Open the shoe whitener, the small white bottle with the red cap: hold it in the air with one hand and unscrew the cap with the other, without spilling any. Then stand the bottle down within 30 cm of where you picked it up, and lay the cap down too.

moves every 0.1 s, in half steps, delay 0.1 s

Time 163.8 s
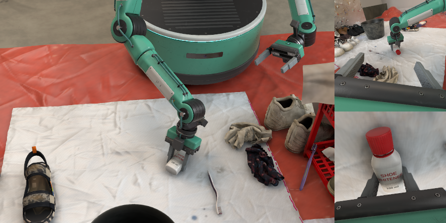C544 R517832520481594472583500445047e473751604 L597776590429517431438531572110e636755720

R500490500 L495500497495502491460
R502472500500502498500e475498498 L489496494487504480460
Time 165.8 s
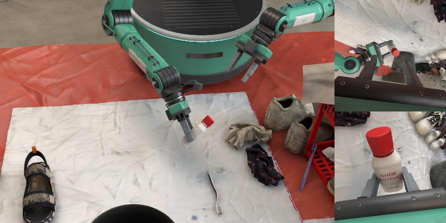C544 R531801523544563436476440424047e461767638 L563766563447570452565497424055e658749653

R518498510505514451500 L465506455467574442500
R520498509507512452500 L465508455469576444500
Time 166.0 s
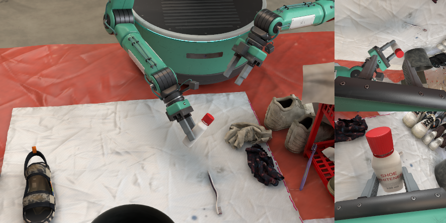C544 R533800524553553434458448425047e462768643 L558767557452577457533470410055e657741636

R518500510508510458500 L467508454472580446500
R513502508507508465500e485498506 L467508454472582448500
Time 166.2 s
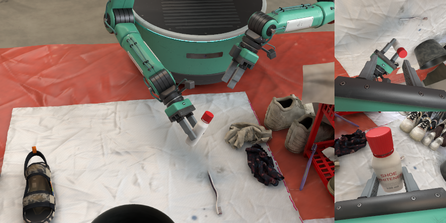C544 R535800525558546433448458426047e462769645 L554767553456581462499457410055e654736625

R509502505504504475500 L467512452475584451500e463446413
R504502501502502484500 L466514450477586453500e455448416
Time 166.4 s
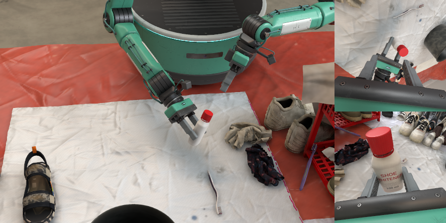C544 R536800526561542433443463426047e461769645 L552768549459584465473452416055e653733620

R502504502 L468514450479586455500
L471514452482586458500
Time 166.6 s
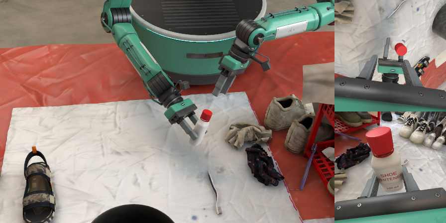C544 R536800526562539433441467426047e459768644 L548769544464588470442453434055e648727611

R500502500500500500500 L475514455486578464500
L480514462490566471500
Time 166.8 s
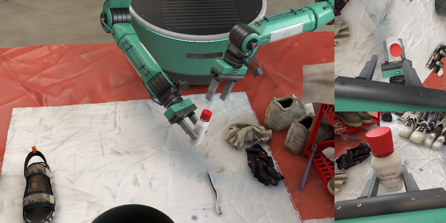C544 R536800526562539432441466426047e458768645 L545771539468591475418460458055e643722603

L486512474493546481500
L489508483496530488500
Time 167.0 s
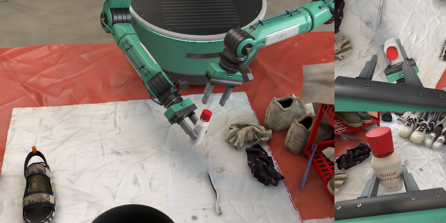C544 R536800526562539432441467426047e459768645 L543772535472593478408467478055e637717598

L495506493497514496500
hold
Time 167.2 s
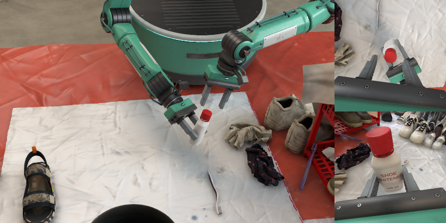C544 R536800526562539432441467426047e459768645 L542772534473594479405470487055e635716596

L502504500
hold
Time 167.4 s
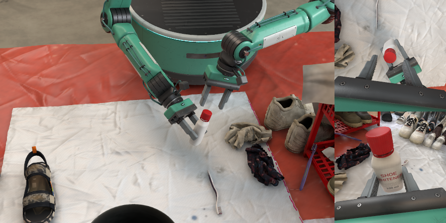C544 R536800526562539432441467426047e459768645 L542772534473594479405470488055e635716596

hold
hold
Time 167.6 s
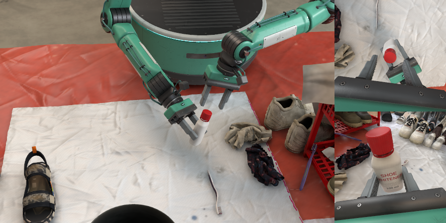C544 R536800526562539432441467426047e459768645 L542772534473594479406470487055e635716596

L500504498
L500506498
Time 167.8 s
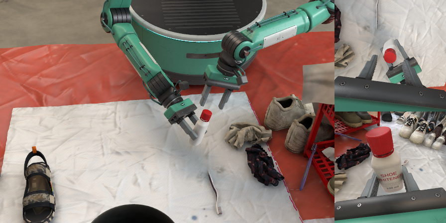C544 R536800526562539432441466426047e459768645 L542772534473594479406470487055e635716596

hold
hold
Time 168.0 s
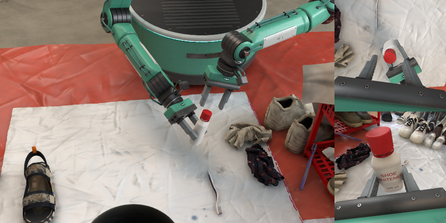C544 R536800526562539432441466426047e459768645 L542773534473594479406470487055e635716596

hold
L494518499500500500493
L490536498
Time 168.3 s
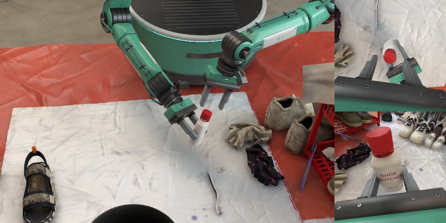C544 R536800526562539432441466426047e459768645 L542773534473594479406470487055e634716596

L485548496
L485546492
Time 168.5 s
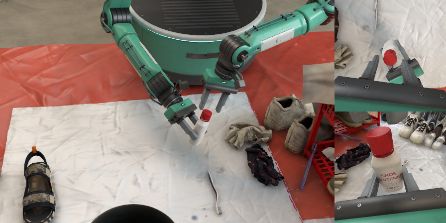C544 R536800526562539432441466426047e459768645 L541777533473594479406470487048e633717596

L489536494
L495522495
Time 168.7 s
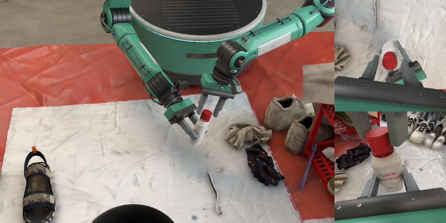C544 R536800526562539432441467426047e459768645 L539781533473594479406470487048e630719596

hold
hold
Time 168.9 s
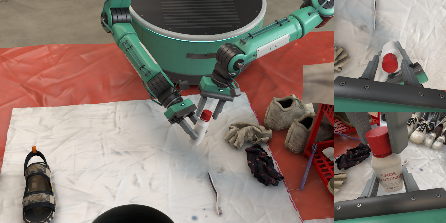C544 R536800526562539432441467426047e459768645 L539783532473594479406470487048e629720596

L500504500500500500470
hold
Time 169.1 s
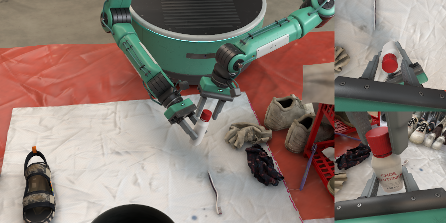C544 R536800526562539432441467426047e459768645 L539783532473594479406470487047e629720596

hold
hold
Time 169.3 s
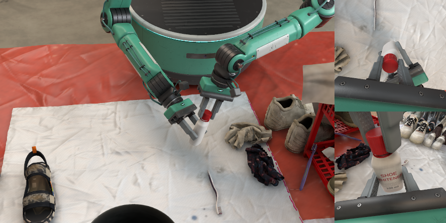C544 R536800526562539432441466426047e459768645 L539783532473594479406470487030e629720596

L500502500502496500500
L500502500507478505500
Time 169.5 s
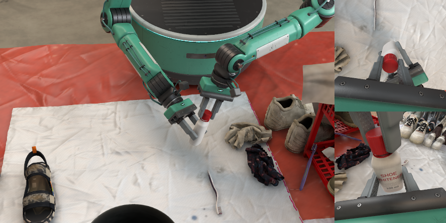C544 R536800526563539433441467426047e458768645 L539783532473594479406470487030e629720596

L500502498514454510500
R500504498500504500500 L500504498521426517500
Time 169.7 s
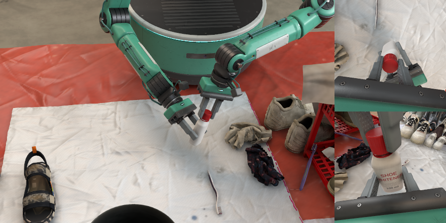C544 R536800526563540434443467425047e457768644 L539783532473594479409468473030e629722597

L500504498528406522500
R502504500498506500500 L500504500530396524500
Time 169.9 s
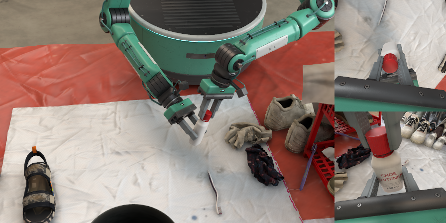C544 R536800526563540433442467426047e458768644 L539783532473594479420466451030e628723598

R502502500 L500502500530396524500
L500502500528398524500
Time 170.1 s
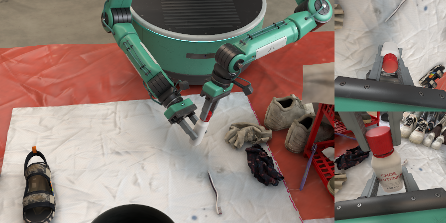C544 R536800526562539432440467427047e459769645 L539783532473594479448468421030e627727600

L500504498528398524500
L500504498528398524500
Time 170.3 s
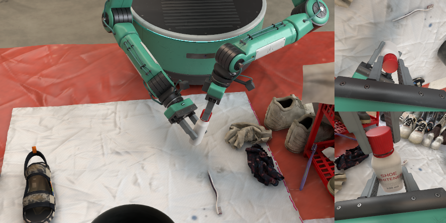C544 R536800526561539431440466427047e460769646 L539783533473594480482474405030e626731602

L498504498528398524500e483530521
L500502498528398524500
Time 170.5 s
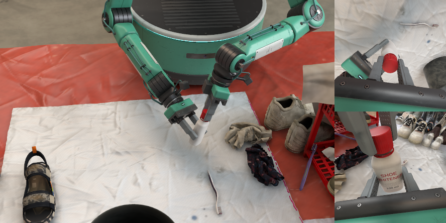C544 R536800526561539431440466427047e460769645 L539783533473594480528488405030e623736605

L500502498528396524500
L500504498528396522500
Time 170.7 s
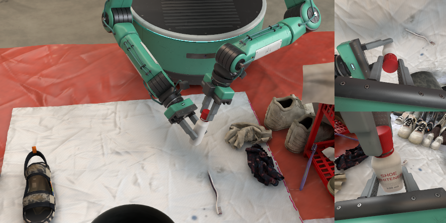C544 R536800526561539431440466427047e460769645 L539783533473594480554498416030e622737606

L500504498526396522500
L499504496526396522500
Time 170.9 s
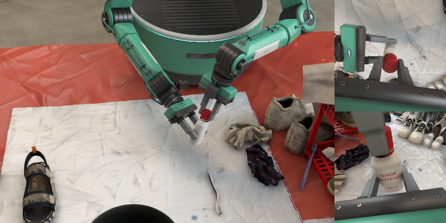C544 R536800526562539431440466427047e460768645 L539782533473594480585514450030e617743610

L499504496526398522500
L499504496526398522500
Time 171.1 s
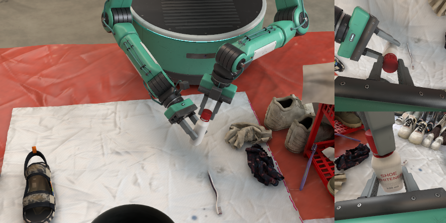C544 R536800526562539431440466427047e459768645 L539782533473594480596525485030e613746613

L502504498526396522500
L502504498526396522500
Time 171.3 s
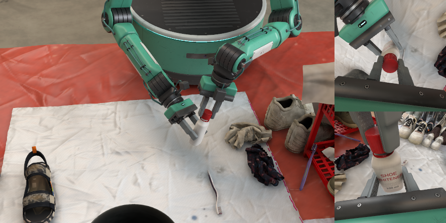C544 R537800526562539431440466427047e459768645 L539782533472594480592532524030e608750617

L501504496527398520500e455524527
R498504500502500500500 L501504496527398520500
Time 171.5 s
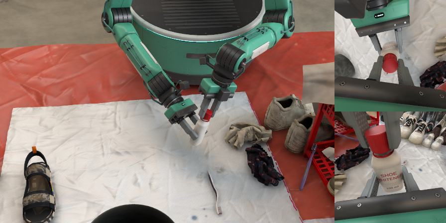C544 R537800526562539431440466427047e459768645 L539782533472594480579534551030e605751618

L502504498527398520500
L502504498527396520500e451516525
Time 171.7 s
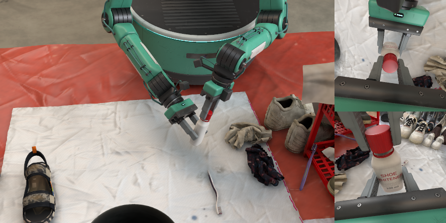C544 R537800526562539432440467427047e460769645 L539782533472594480553532578030e600753621

L502504498527394520500e476508514
L504504497527396520500e493502507
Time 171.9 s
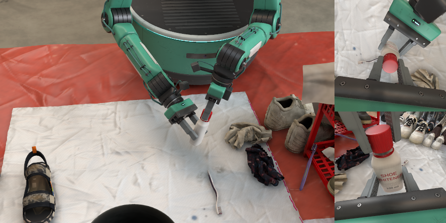C544 R537800526562539432441467427047e459769645 L539782533472594480509523597030e594755624

L504504499527402520500e502500502
L504500499520424513500e500500502
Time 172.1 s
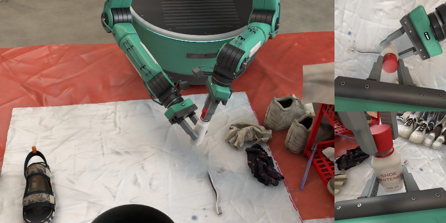C544 R537800526562539432441466427047e459768645 L539782533472594480472512595030e594755624

L504496501513450508500e504500499
R498500498 L502496502507476505500
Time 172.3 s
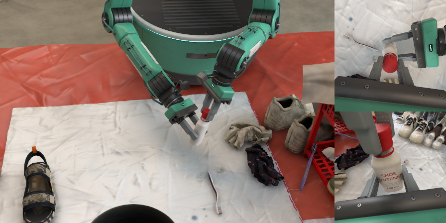C544 R537800526562539432441466427047e460768645 L539782533473594479456507590030e594755624

hold
hold
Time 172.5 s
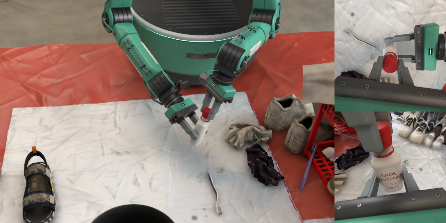C544 R537800526562539432441466427047e460768645 L539781533472594479450505586030e594755624

L502492502
L507480505
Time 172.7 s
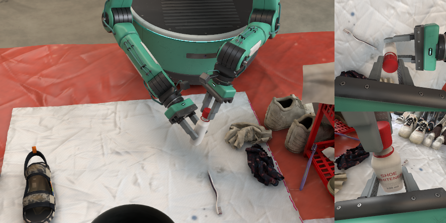C544 R537800526562539432441466427047e460768645 L539781533472594479450504586030e594755624

L519472505501502496500
L531478505505502493500
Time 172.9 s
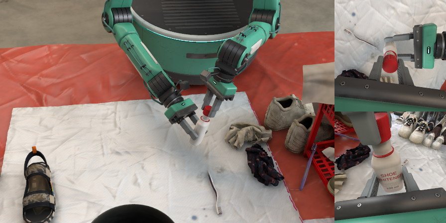C544 R537800526562539432441466427047e460768645 L541778534473594479450505587030e595755624

R495506491504500497500 L548516499512502486500
R493514483503498495500 L558560493517502479500e525486478
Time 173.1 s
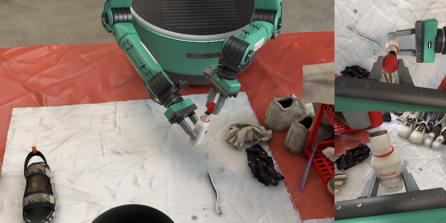C544 R536800526562539432440467427047e459768645 L546778534478596483451504587030e596754622

R487524468506498489500 L555592490519500477500e521486479
R479534457512498484500e464476435 L545602491517500477500
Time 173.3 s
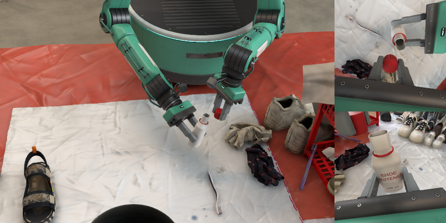C544 R535802523564538433440471426047e456766640 L552787532486598490451502587030e599752620

R472542446517500481500e493480440 L537610492515502480500
R469548444519500479500e527488451 L529608494512502484500
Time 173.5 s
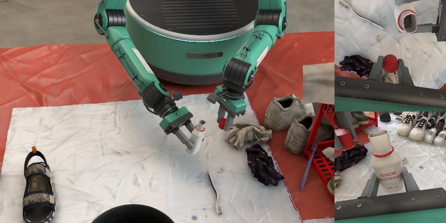C544 R533805519566538435439477424047e454765636 L555795532492600494451501587030e599752619

R476552449521500477500e548492456 L519608495508500489500
R479554457519500477500 L514608496505500493500
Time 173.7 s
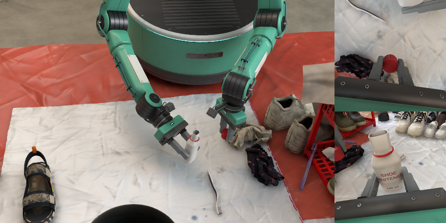C544 R530810513569537438438487423047e457764630 L558806531497600499452500588030e598750617

R485552466514500484500 L510598499
R488550475507500493500 L506584499500502498500
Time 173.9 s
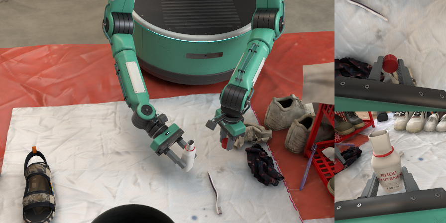C544 R528815509572534440437498422047e463763626 L559817531500600500452500588030e595749615

R492540487 L500564498
R497532494 L500548498500500500500
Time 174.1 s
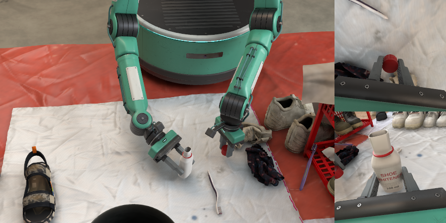C544 R527821507573534441437500422047e469761620 L560827531500600500452500588030e592747614

R498520498 L500528500
R502514500500500500500 L500516500
